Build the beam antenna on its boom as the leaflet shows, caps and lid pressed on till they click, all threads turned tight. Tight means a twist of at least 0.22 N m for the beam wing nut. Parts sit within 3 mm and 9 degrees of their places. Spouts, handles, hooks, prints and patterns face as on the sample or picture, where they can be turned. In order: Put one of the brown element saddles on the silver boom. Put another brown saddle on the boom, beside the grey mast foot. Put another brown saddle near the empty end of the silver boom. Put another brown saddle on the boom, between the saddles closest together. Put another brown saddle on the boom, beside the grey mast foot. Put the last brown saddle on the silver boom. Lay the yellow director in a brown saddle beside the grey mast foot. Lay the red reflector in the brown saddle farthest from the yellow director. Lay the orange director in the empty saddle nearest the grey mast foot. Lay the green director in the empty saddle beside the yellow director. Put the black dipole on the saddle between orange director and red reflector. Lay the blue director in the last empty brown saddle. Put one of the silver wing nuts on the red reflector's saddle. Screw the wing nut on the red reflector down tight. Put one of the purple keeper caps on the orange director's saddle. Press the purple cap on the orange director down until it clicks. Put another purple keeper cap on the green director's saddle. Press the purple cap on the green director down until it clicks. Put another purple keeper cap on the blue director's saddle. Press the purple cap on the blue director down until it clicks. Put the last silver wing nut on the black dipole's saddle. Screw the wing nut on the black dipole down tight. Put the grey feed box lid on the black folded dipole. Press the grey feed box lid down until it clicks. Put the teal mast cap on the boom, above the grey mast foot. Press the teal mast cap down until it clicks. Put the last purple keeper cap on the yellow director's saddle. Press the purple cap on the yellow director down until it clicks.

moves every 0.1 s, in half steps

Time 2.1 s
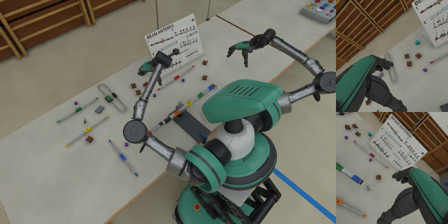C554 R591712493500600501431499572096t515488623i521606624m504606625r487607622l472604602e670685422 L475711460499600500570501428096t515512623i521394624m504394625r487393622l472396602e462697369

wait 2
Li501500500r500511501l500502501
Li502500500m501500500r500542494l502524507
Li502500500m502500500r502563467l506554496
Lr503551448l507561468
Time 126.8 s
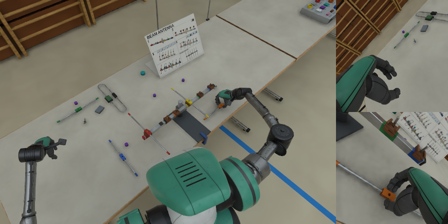C554 R577783470501600500433500574024t515527624i523567625m506567625r490540566l479539560e617720374 L367728363500600500546500411028t515475624i524432626m506431625r490459566l479461560e392708262

Rt500504500
Rt500505500i500495500m500495500
Ri500495500m500495500
Rt500499500i500495500m500495500
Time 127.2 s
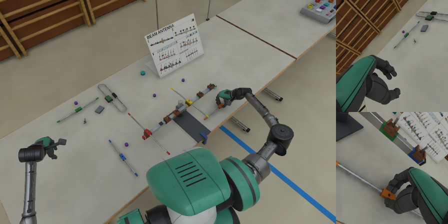C554 R577783470501600500433500574015t515531625i524561626m506561626r490540566l479539560e617720374 L367728363500600500546500411028t515475624i524432626m506431625r490459566l479461560e392708262

Rt500507498i500497499m500497499r500500499l500500499
Rt501516495i499495498m500495497r500500497l501500497
Rt502523492i499493497m500493496
Rt502520493r500500497l501501497
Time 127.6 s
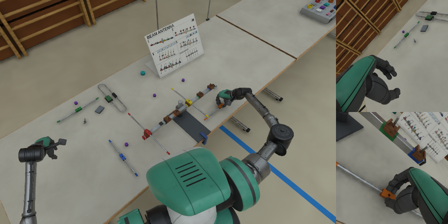C554 R577783470501600500433500574013t515532624i524560625m507561625r490540564l479539558e617720374 L367728363500600500546500411028t515475624i524432626m506431625r490459566l479461560e392708262

Rt502520493i498490496m499490495r500500497l501500497
Rr500500497l501500498
Rm499490496r500500497l500500498
R500498500
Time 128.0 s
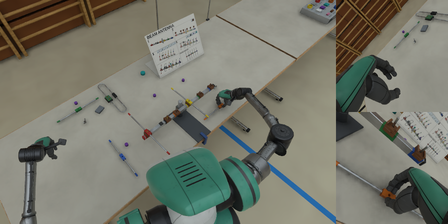C554 R577783470501600500433500574012t515533624i523560625m506560625r490540560l479539555e617720374 L367728363500600500546500411028t515475624i524432626m506431625r490459566l479461560e392708262

R500486500r500501497l500500498
R500472498500498500500
R499448492500492500500l500501498
R499428482500484500500
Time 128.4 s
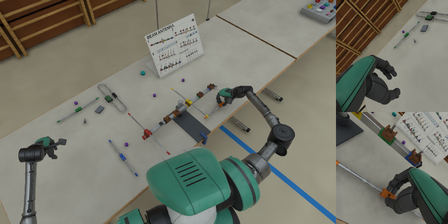C554 R577777469501600500431500573012t515533624i523560625m506560625r490541558l479540553e618719373 L367728363500600500546500411028t515475624i524432626m506431625r490459566l479461560e392708262

R496414472500470500500i499491497r499501499
R495408462500460500500
R491406457498454500500r500501499l500501499
R481412455498450500500i499495498r500501499
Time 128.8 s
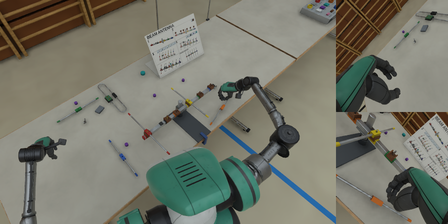C554 R576758462501600501415500552000t516546620i523554623m506553622r490542557l478541552e619716371 L367728363500600500546500411028t515475624i524432626m506431625r490459566l479461560e392708262

R455432461498448500500t501507498i499495499r500501499l500501499
R429452465498448500500t499493504i501501502m500501503r500498510l501498508
R410474471498450500500t499494504r500498510
R402488473498452500500t499496503i501498501m500499502e461496537
